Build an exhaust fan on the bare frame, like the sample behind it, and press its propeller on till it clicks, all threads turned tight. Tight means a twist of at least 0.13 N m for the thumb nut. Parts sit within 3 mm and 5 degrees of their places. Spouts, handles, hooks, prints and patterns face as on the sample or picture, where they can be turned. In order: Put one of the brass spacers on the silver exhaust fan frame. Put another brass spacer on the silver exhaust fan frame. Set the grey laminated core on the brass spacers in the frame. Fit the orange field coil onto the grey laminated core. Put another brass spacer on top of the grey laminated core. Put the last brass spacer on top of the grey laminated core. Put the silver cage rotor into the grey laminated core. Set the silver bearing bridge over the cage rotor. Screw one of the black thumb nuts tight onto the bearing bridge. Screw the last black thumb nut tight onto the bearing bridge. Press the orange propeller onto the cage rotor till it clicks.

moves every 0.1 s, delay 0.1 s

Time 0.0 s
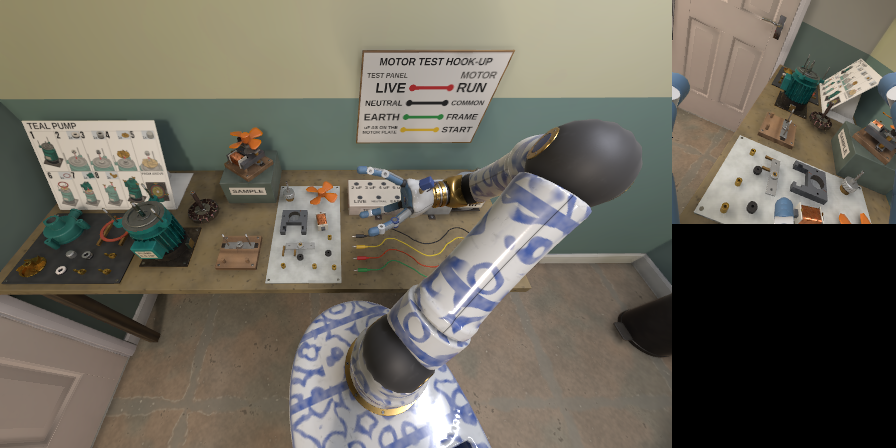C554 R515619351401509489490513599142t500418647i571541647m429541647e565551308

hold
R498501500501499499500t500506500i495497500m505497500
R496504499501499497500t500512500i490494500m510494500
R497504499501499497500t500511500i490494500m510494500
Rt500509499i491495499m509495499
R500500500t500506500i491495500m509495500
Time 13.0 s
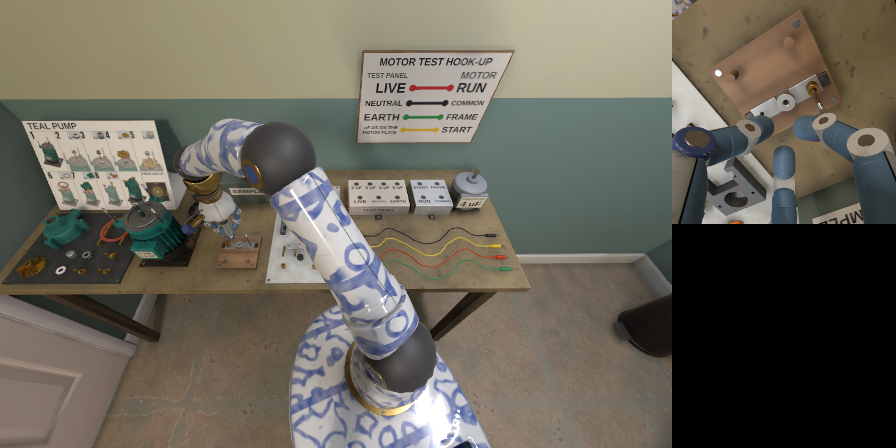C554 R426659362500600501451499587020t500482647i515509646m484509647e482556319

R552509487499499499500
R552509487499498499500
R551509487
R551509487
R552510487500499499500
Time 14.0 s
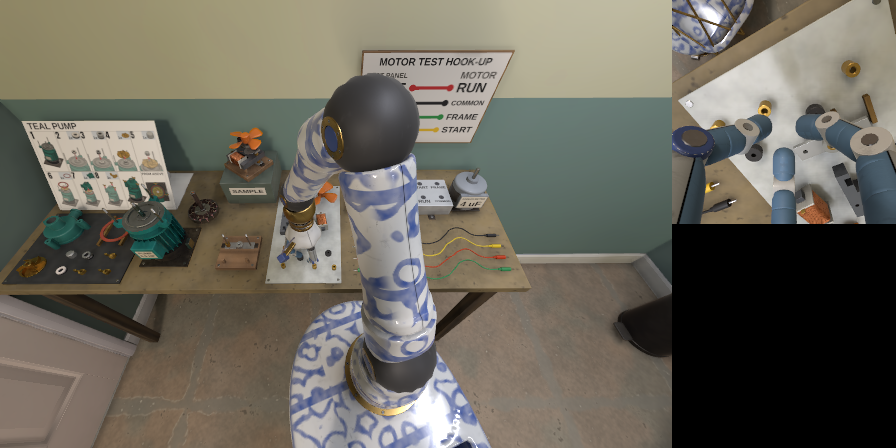C554 R479670348499600500447500585022t500481647i516509646m484509647e506540310

R508508498
R503505500
hold
hold
hold
R499510500
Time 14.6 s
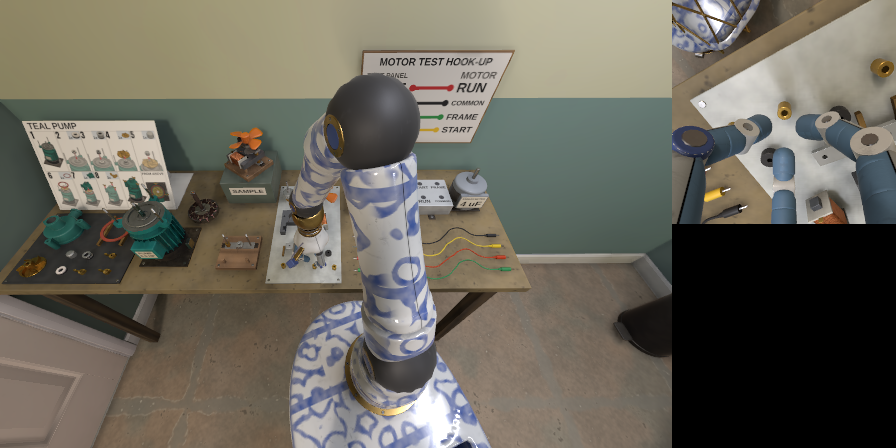C554 R482673347500600500447500585022t500481647i516509646m484509647e506541312

R499519500
R500521500
R500519500
R500513500
R500507500
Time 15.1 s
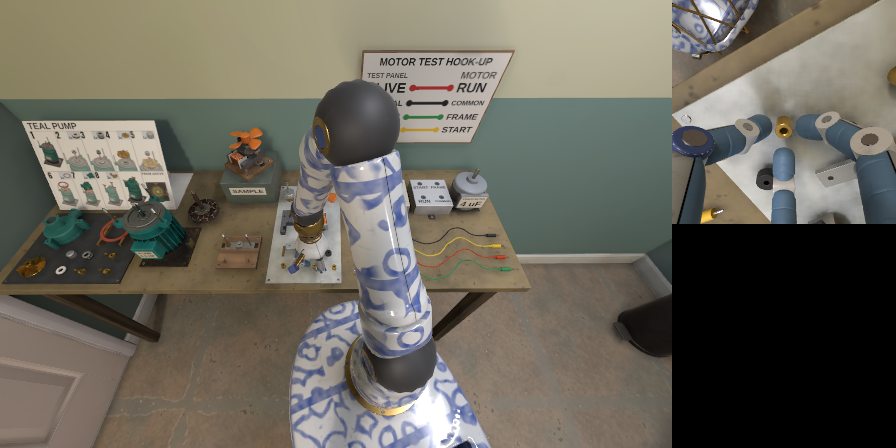C554 R482682347500600500447500585022t500481647i516509646m484509647e502547319

hold
hold
Rt500503500i498499500m503498500
Rt500505500i496498500m505497500
Rt500505500
Rt500505500i496498500m504498500
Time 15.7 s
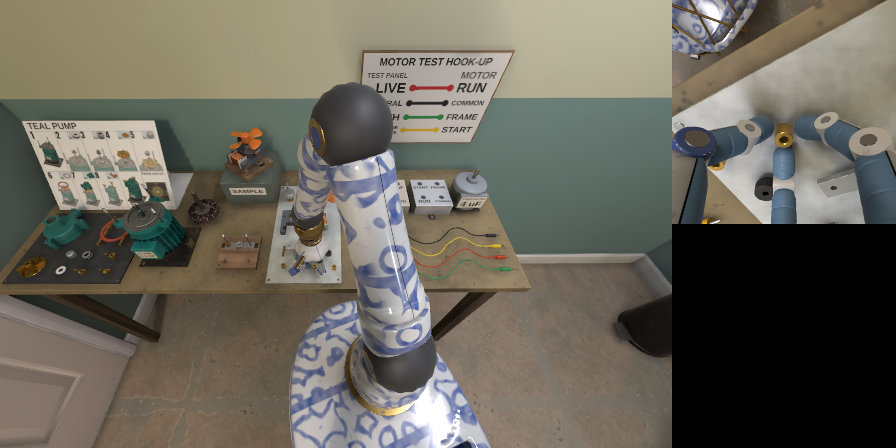C554 R482683347500600500447500585016t500484647i514508647m486508647e502547319

Rt500502499i497498499m503498498
Rt500505497i493496496m507496496
Rt500507496i490494494m510494494
Ri491495495
Rm508495496
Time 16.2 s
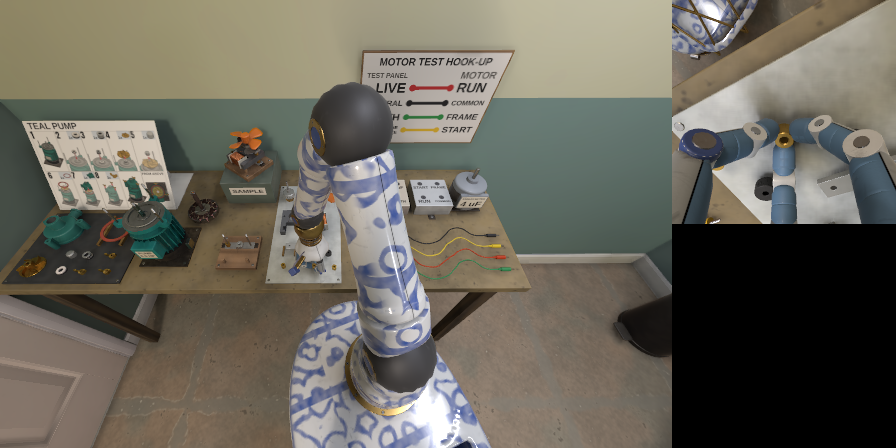C554 R482683347500600500447500585009t500487646i511506646m490506646e502547319

hold
hold
R500490500
R497479501500498500500
R484475505500491500500
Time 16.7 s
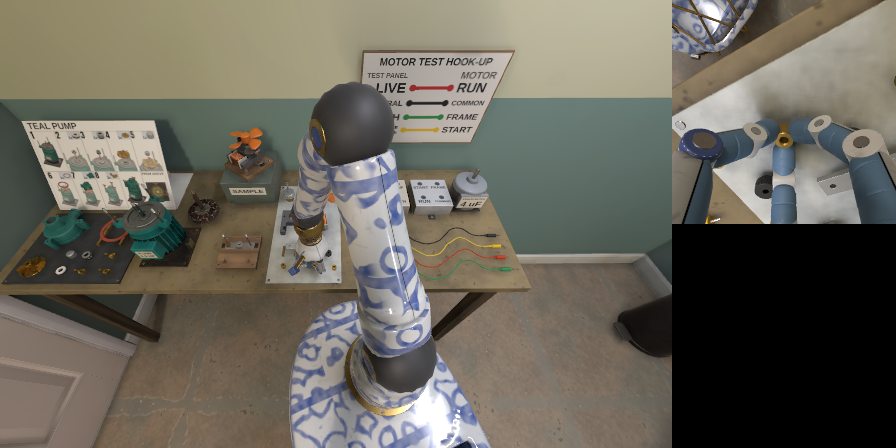C554 R481680347500600500447500585009t500487646i511506646m490506646e503544316

R469474511500483500500
R459476514500478500500
R455478515500475500500
R454479515499474500500
R454480516500475500500
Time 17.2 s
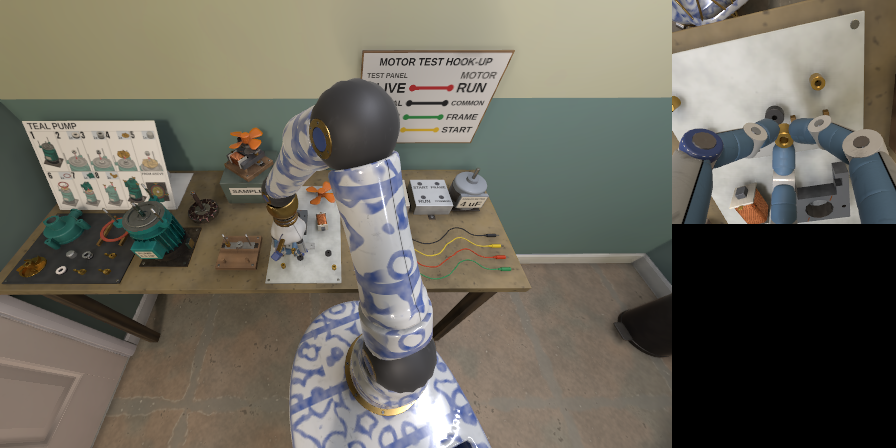C554 R462667354501600500419500559009t500487646i511506646m490506646e500545316

R454480516500475501500
R454480515500474501500
R456481514500475500500
R461483513500478500500
R471491510500484501500
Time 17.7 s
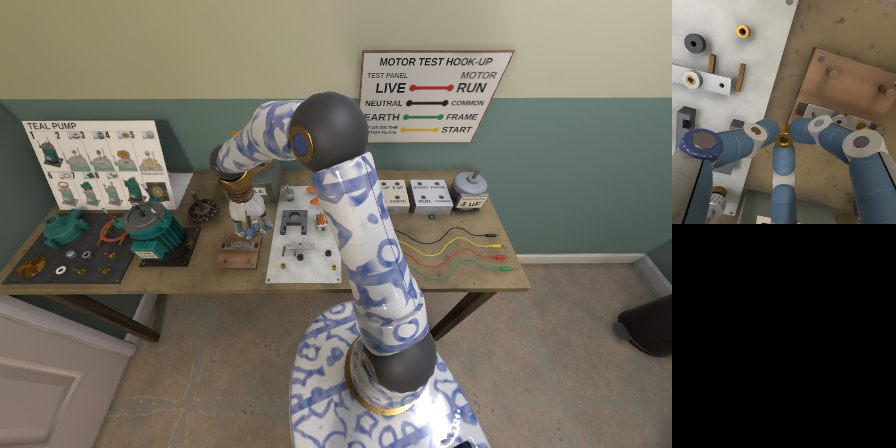C554 R437656363501600499401501514009t500487646i511506646m490506646e493553323

R482499507501490501500
R492503503
R497503500
R500502500500500500500
hold
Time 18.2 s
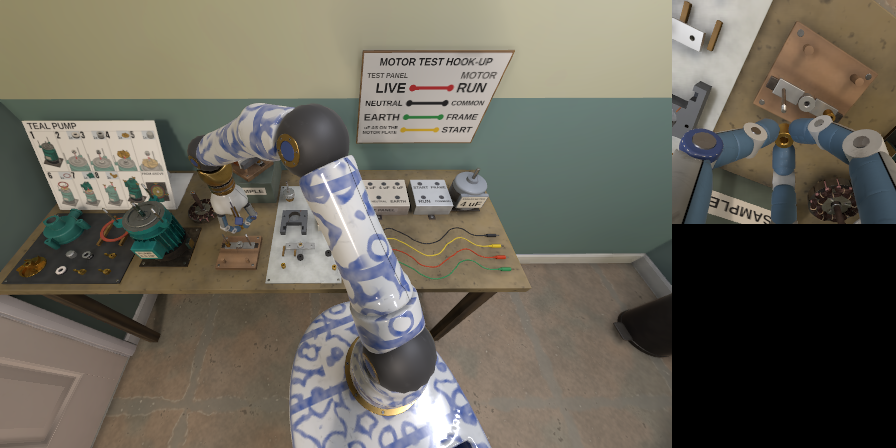C554 R430655365500600500400500501009t500487646i511506646m490506646e490556325

hold
hold
R501506500
R501512500i493495496m507494496
R500515500
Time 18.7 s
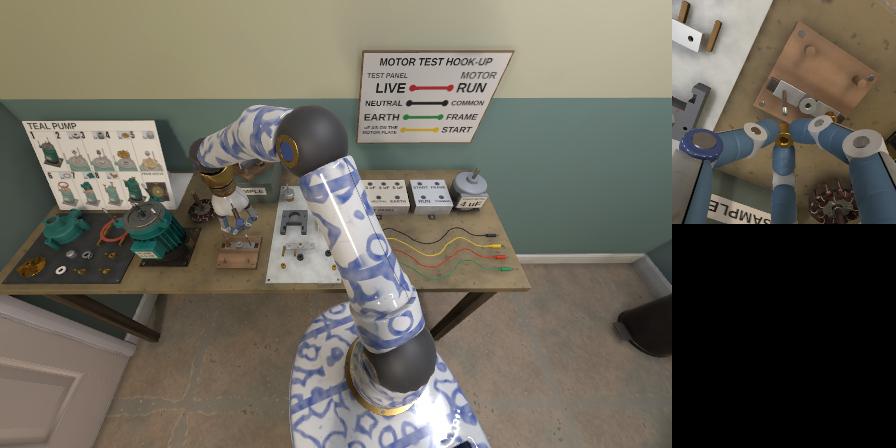C554 R430658366501600500400501501009t500487646i511506646m490506646e489557326

R500514500
R500512500
R500510500
R500513500
R500518500
